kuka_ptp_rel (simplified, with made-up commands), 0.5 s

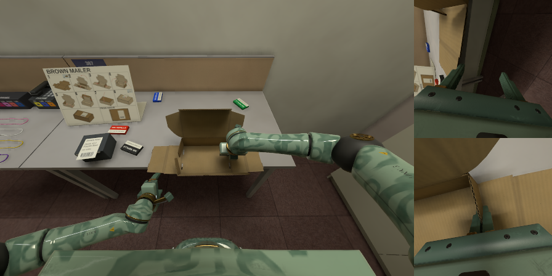R joints 71 28 -97 94 67 -80 101, 507 -109 767, 34 0 -94, 1 -100 0, 2. L joints 17 49 -71 114 -10 -74 23, 382 222 717, 77 2 -64, -64 -1 -77, 80. Torso joints 313. Base. Head 0 52. Camera 149 0 1343, 62 0 -78, 0 -100 0

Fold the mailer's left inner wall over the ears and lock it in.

R: PTP_REL {A1 -0.06, A2 0.17, A3 -0.02, A4 0.15, A5 -0.15, A6 0.08, A7 0.02}
R: GRIP(0.0)
L: PTP_REL {A1 1.47, A2 -0.12, A3 4.02, A4 14.00, A5 14.32, A6 -14.76, A7 -5.50}
